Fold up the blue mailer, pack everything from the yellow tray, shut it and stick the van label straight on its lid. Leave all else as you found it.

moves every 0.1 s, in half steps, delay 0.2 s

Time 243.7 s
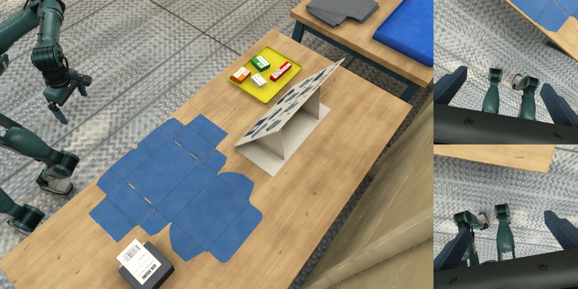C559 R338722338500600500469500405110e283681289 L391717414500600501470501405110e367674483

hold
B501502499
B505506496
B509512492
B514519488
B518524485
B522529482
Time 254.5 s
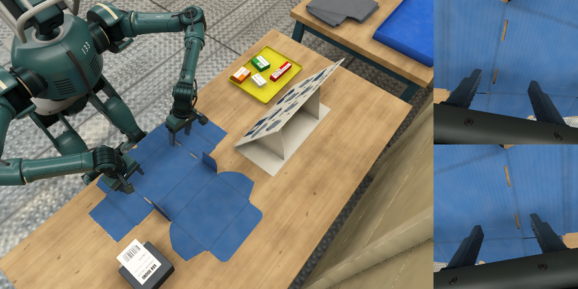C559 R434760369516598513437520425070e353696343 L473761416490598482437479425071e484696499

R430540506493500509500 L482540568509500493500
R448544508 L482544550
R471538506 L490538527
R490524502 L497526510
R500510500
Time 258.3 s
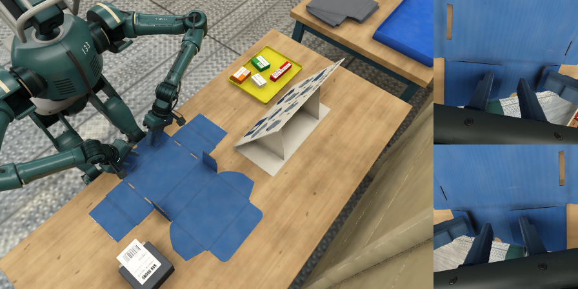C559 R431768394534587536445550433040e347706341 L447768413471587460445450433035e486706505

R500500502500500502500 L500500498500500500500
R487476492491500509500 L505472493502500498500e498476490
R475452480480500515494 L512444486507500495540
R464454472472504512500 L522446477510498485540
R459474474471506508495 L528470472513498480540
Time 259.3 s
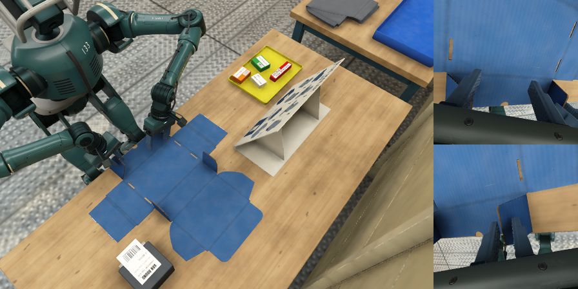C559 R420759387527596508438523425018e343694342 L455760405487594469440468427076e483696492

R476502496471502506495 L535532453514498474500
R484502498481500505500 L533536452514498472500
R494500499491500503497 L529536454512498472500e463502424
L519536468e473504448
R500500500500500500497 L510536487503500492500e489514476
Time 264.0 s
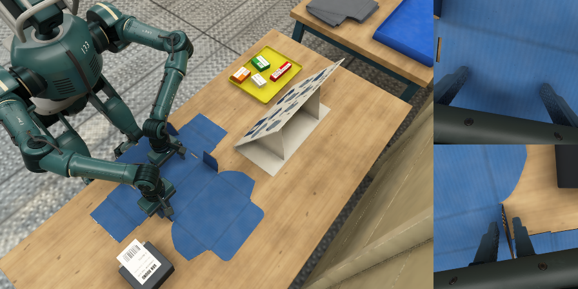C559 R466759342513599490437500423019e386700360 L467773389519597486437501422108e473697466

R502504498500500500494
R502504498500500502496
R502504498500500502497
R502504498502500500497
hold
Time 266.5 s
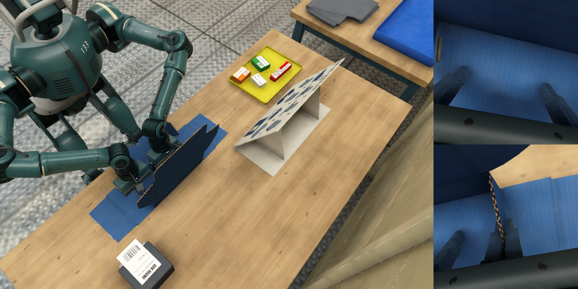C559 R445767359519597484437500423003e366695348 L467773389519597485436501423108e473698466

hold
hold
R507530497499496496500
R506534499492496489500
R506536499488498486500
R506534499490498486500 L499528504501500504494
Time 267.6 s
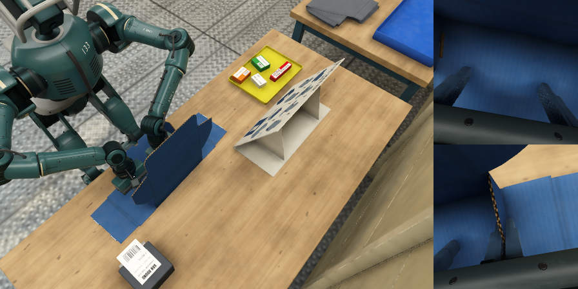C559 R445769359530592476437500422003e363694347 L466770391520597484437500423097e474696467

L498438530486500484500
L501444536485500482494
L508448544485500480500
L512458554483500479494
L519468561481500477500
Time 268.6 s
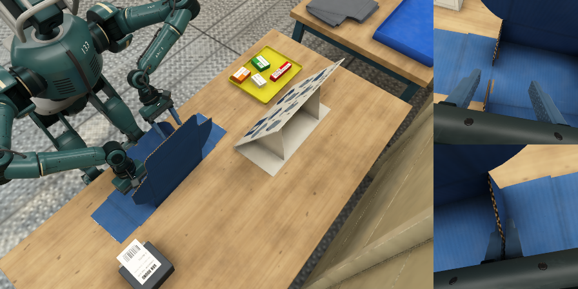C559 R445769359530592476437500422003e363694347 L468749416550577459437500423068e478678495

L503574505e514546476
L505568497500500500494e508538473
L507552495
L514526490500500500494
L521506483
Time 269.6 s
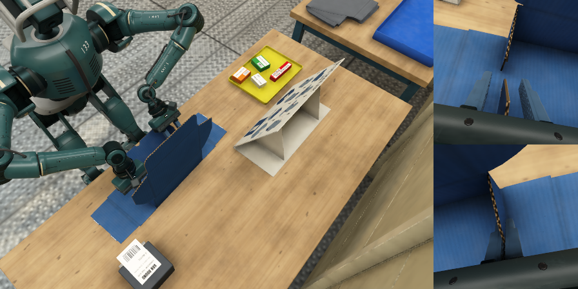C559 R445769359530592476437500422003e363694347 L475765413555571455437500423038e482690492

L537518471e498512484
L528518478498500500494
L523514481
L518514487500498498494
L513514494500498498500
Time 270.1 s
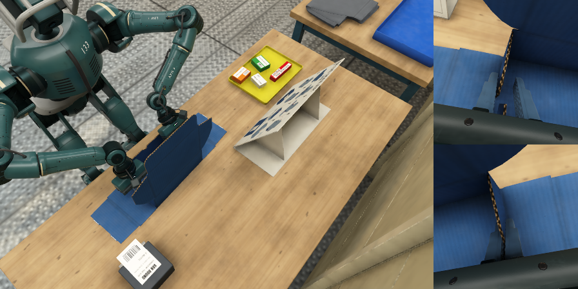C559 R445769359530592476437500422003e363694347 L484766406554571455436499423024e481690489

L505512497500500498494
hold
R500524500 L503512494498500498496
hold
L501512494498502500497
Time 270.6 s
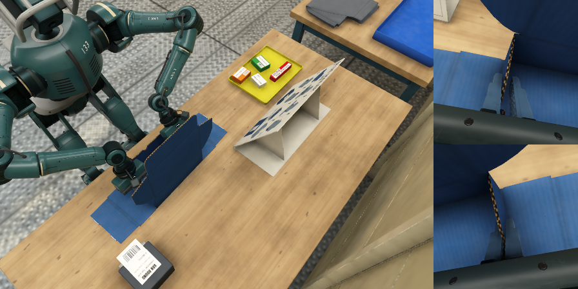C559 R445769359530592475437500422003e363694347 L486766405555571456437500422009e481690489

hold
L499512492498502500497
hold
hold
L499512492498504500504
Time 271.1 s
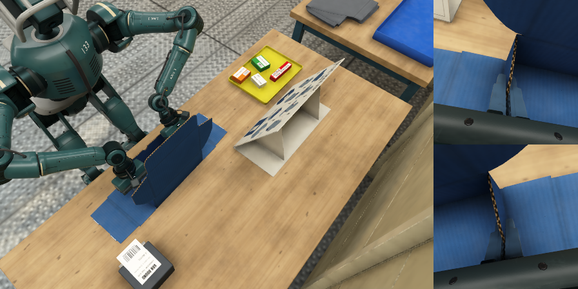C559 R445769359530592475437500422003e363694347 L486766406555571456438500422003e481690489

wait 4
R500524500502498500514
hold
hold
hold
R500486500502500502504
R498462498504498503500
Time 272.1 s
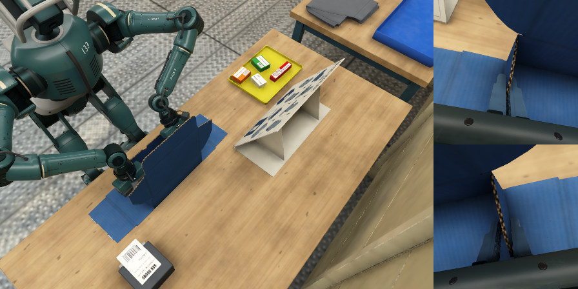C559 R445772359530592476438500422017e363696347 L486766405554571455437500423003e481690489

R496438497506498503500
R492430497507498505500
R489426494507500497500
R482428487503502480500
R471438477502502470494 L500512500498500500500
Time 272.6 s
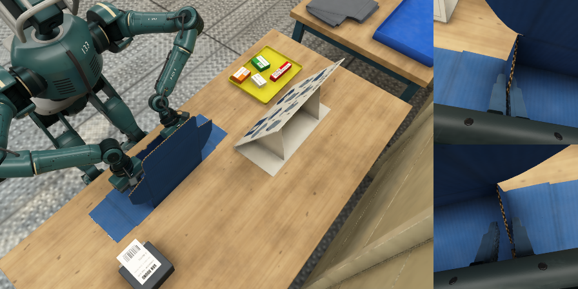C559 R444761359528594480439502421021e360691347 L486766405554571455437500423003e481690489

R465458466504502472500e407498484 L502512500493500503500
R460476454507502477495 L502510500491500507500
R458490445507502479500 L502510502489500508500
R453498438507504479500 L502510502487500508500
R451504436507504479500 L502510502487500508500
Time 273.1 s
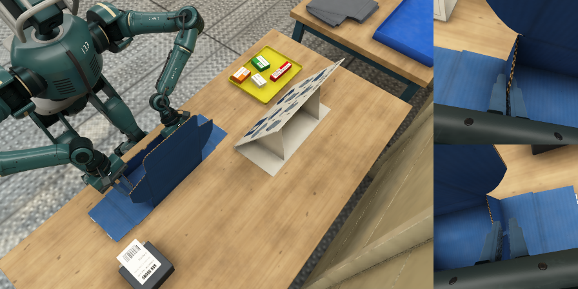C559 R436747353547587483439518422012e339689343 L486766405553571453437496423003e482691491

R448512432509502481500 L502510500489500506500
R444522427510500487500
R442534425512500490500
R446546431514500490500
R454560443511502494500
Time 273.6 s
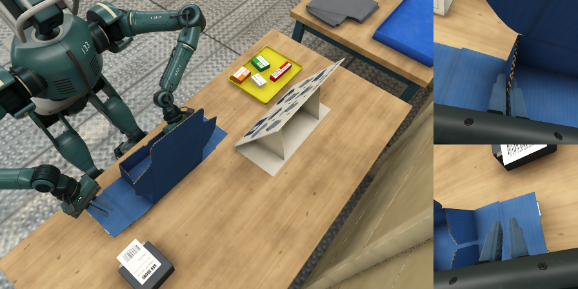C559 R423748336561579489442534425012e315700343 L486766405548570448437486423003e483693496

R466572459
R485574480
R504566503500500500500e513504496
R512546514
hold
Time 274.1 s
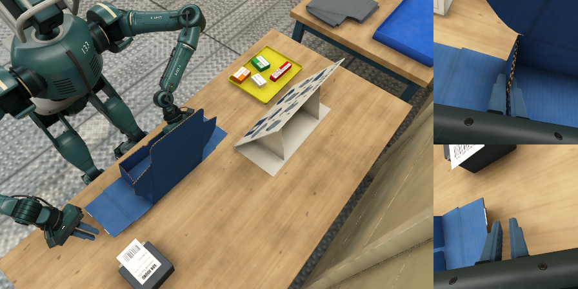C559 R413763323565576494444542429012e307707345 L486766405548570448437486423003e483693496

R502506502
hold
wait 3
R502502498
hold
hold
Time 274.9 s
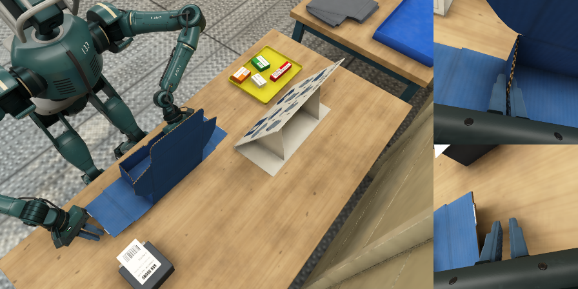C559 R415769325565576494444542429012e309707344 L486766405548570448437486423003e483693496

hold
R507500521500502500500
R514498539500504500508
R513480532
R510462518500502500517
R515454518 L496510497501500496500
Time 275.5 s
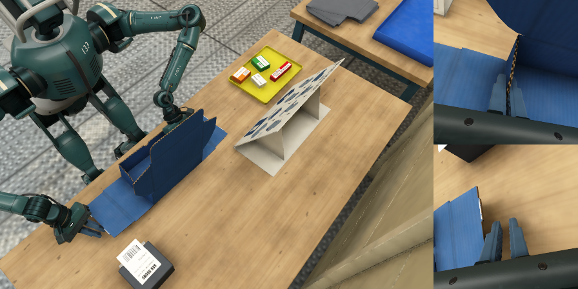C559 R416769328565576493443542430016e310707344 L486766405548570448437486423003e483693496

R519456519500500500517 L497510495505500495500
R524460526 L497512495507500491500
R528464530500498500517 L497512495509500491500
R531470535 L497512495509500491500e493494469
R533472537502500498516 L497512495507500493500e494494475
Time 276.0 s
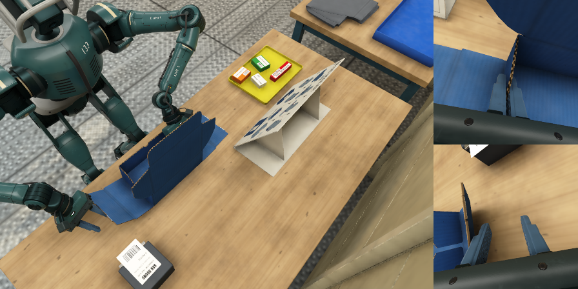C559 R420759334565576492442542430045e311704344 L486766405551571451437492423003e483692493

R540474544507500493500 L496512497505500497500
R545480551516500488508e527490494
R550490560523500481500e529496494
R555500565525500479500
R548512558521498483500
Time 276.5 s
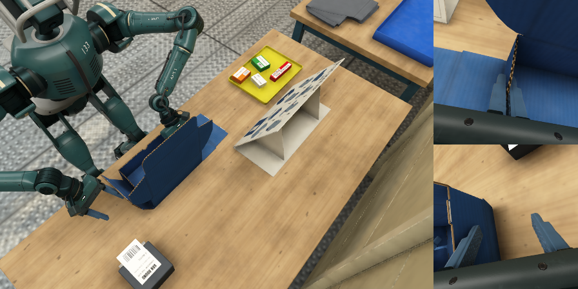C559 R429751344568573496444548432075e317701342 L486766405554571455436500423003e481690489

R541514549514498490494
R536514544502500498500
R538510546495500503494
R534508541489498508494
R526514532484498514494
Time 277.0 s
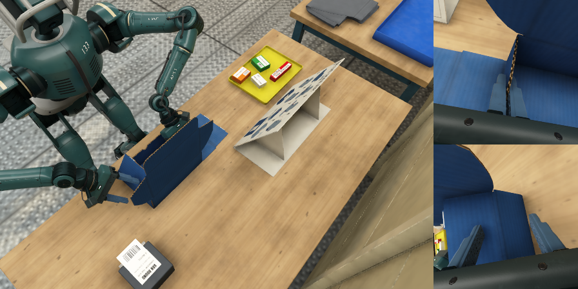C559 R440753358576565506450563441068e326703341 L486766405554571455436500423003e481690489

R513520518479498519494e554480502 L498512500500500500500
R507526507474498522494e556472506
R504534503472500526494e556478506
R502540502472500526494e559486509
R504546503472498526494
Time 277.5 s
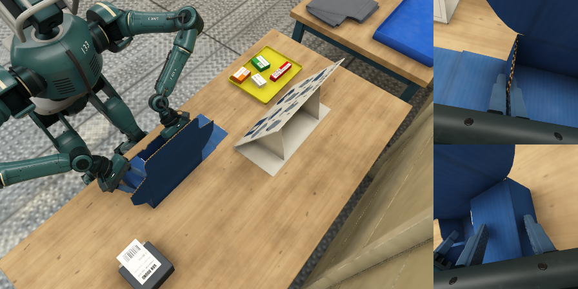C559 R445756364568573495444547432054e339699341 L486766405555571455437500422003e481690489

R504550503472498526500
R502550500474498526494
R499542496476498527500
R493524491483498520494
R488504484490500511500
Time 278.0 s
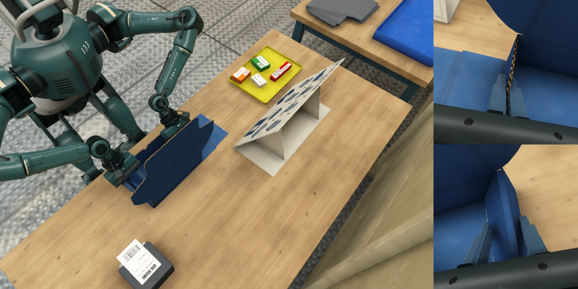C559 R444763364550582473437514424040e355695344 L486766405555571456437500422003e481690489

R492494487495500505494
R497492493
R501496496498500502494
R500500498500500500500
R502500498500500500494
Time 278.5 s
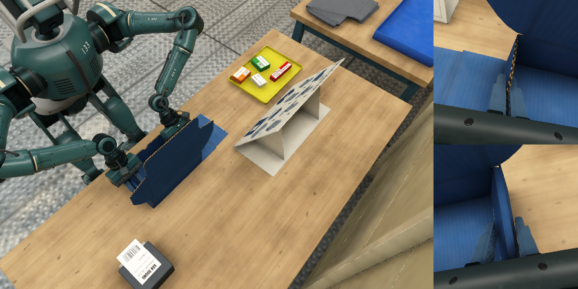C559 R443765362542584466437500423028e359693346 L486766405555571455437500422003e481690489

hold
R502500502500500500494
hold
R503500507500498500496
hold
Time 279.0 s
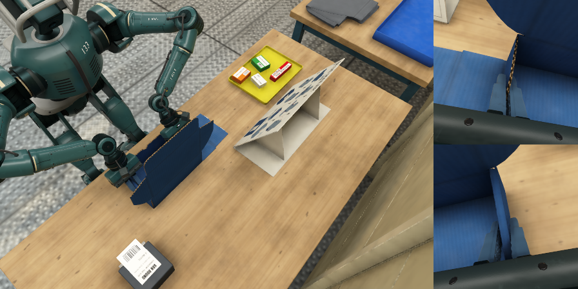C559 R442765361542584465436500423013e359693346 L486766405555571456437500422003e481690489

R507500507502498498497 L498512498
R507500507502498498500
hold
hold
R505500509
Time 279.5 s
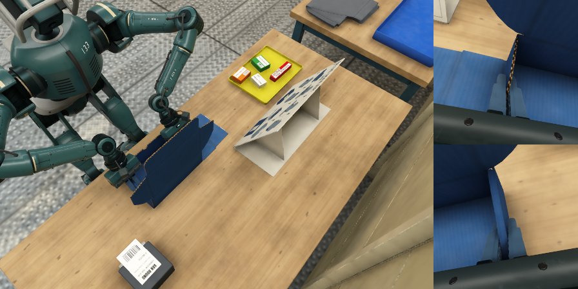C559 R442765361541584464435499424009e359693346 L486766405555571456437500422003e481690489

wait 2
R503516507
R501534506
R499550506
R497564504 L498512498500502500513
R497564506
R497556504
R497546504505498505507
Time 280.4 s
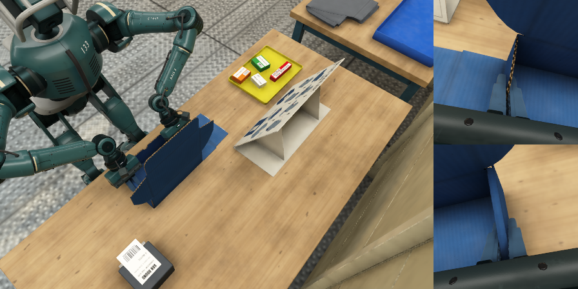C559 R442766361543582463435499424009e359694345 L486766405555571456437500422004e481690489

R497544504 L500504502500500500504
R498530502504498503500 L494472511501500504500
R500512500 L489436521502500510500
R500508500 L494416527499502518500e494448568
L501420535496502526494e495460586
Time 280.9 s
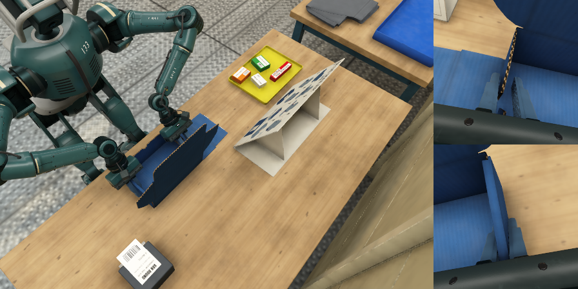C559 R442769361541584465436500423010e359695345 L485765406553573456436499423020e481689490

L516440541492502525500e498482595
L527462547491502521494e500504595
R498508500503500494500 L539482552489502519500e498518595
R498508498507500491500 L546492555489500519500
R498508498510500489500 L552500558491500519500
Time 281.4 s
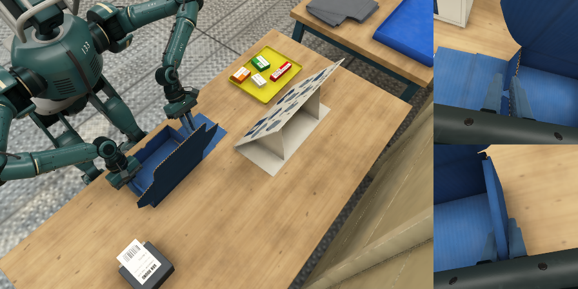C559 R442769361541584466436500423010e359695345 L487748416538579452437484424013e480682512

R498508498507500491500 L554506561491502517500
R498508498507500491500 L559516567490502515500e485562587
R498506498507500491500 L562526572488500512500e480564582
R498506498505500493500 L560540570488498510500e475552573
Re496500499 L553550563489500508500
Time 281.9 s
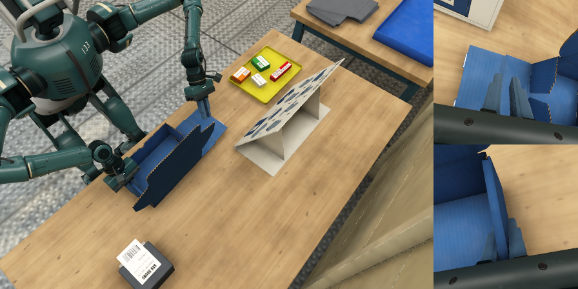C559 R442769361547584472437510423010e354697343 L499748431524579444439467428013e478693535

L541564549493500505500
L528574532
L505572507500500500500
L490558488e510518487
L488532486
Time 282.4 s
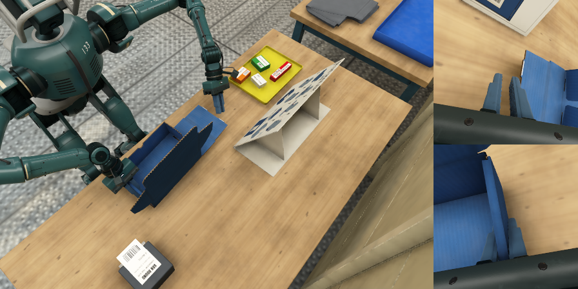C559 R442769361549584475437514424010e352697343 L511762445519576438442458430013e473703547

L495512493
hold
hold
L485500490500498500500
L471496479500498500507
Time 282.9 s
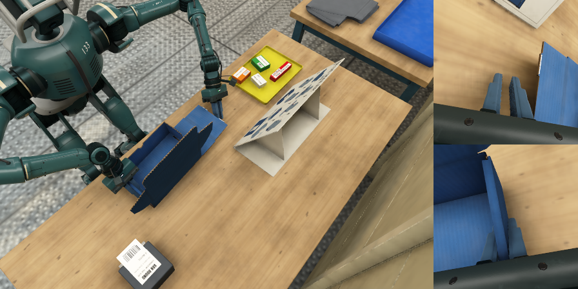C559 R442769361549584475437514424010e352697343 L510770444519576438442458430013e475705545

L474480482
L488460488500498500514
R502508500496500501500 L488452486
R502508502491500503500 L481456477500500500517
R504508503489500504500 L478462470
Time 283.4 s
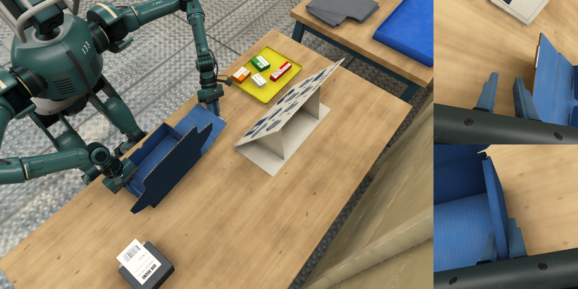C559 R441769360548584474437513424010e352697343 L506766441521576438443458429028e475705544

R502508502489500504500 L475466466500502500517
R502508502489500506500 L471468463
R502508502491500505500 L467470461500500502516e513478470
R502508502493500503500 L462474454493500507500e511478469
L457480447486500512509
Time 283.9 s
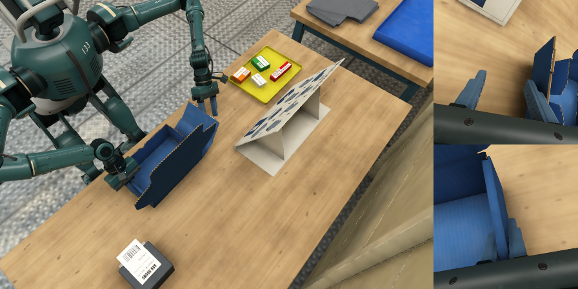C559 R442769361543584468436503423010e357695345 L500756434520576438443457430058e477701541

L452490440477500519500
L447498434472500522500
L452508440479500517500
L459514451488502510494
L462514456498502502500
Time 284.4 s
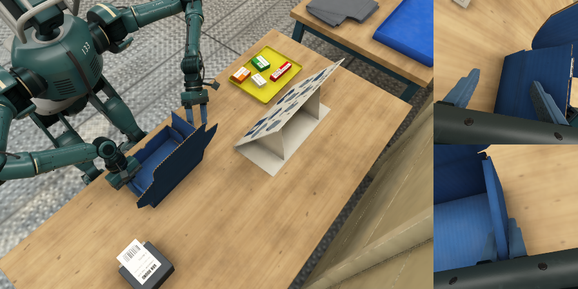C559 R442769361541584466436500423010e359695345 L489752420512568427449441437076e480700533

L462512456505500497494
L467510461512500490494e513484441
L476512472518502487494
L486518484523502481494
L495526493527502480494
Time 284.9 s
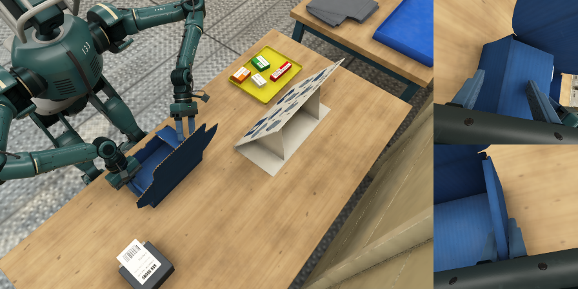C559 R442769361541584466436500423010e359695345 L480754409511567426450440438063e483700521

L498532498530500476494
L502538500532500476494
L502546502534500477500
L502552502534500477494
L505544505532500474500e490484430
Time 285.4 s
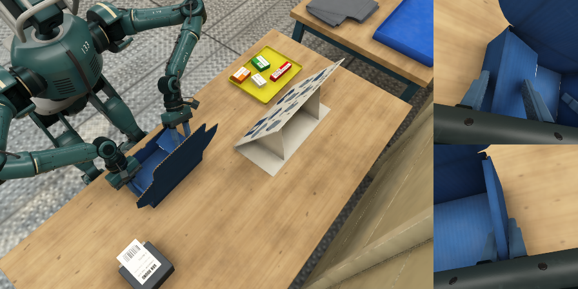C559 R442769361541585466436500423010e359694345 L478758406525578442441465427048e484695507

L505534507530502476494
L512514514523500483500
L514498516516500490494
L512490512
L506492503502500498494
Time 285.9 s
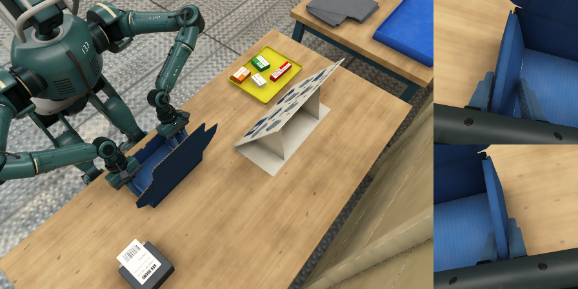C559 R442769361541585466436500423010e359694345 L479767408540584463437496423037e482691492

hold
L504496501500498500494
hold
L502498500500500498494
hold
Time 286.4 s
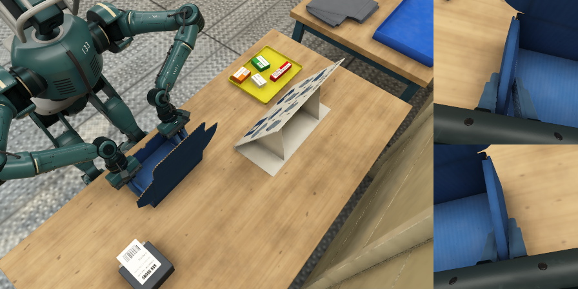C559 R442769361541585466437500423010e359694345 L480765409542584466437500422020e482690492

L500502500500500500494
hold
L500502498502500500495
hold
L498500498502500498495
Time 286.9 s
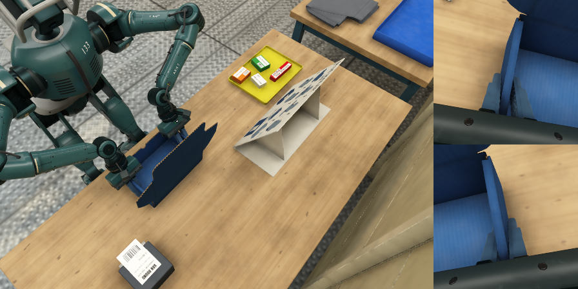C559 R442769361541585466436500423010e359694345 L480765409542584465437499422015e482690493

hold
hold
L498502498500502500494
L498502498500502500494
hold
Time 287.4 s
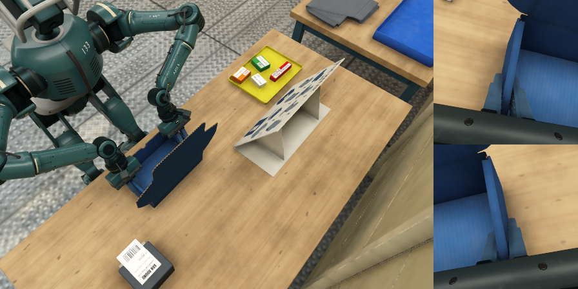C559 R442769361541585466436500423010e359694345 L481765410542584466438500422012e482690493

hold
L494516499
L494534501498500500508
R499516504 L493550505
R499522506 L493562507
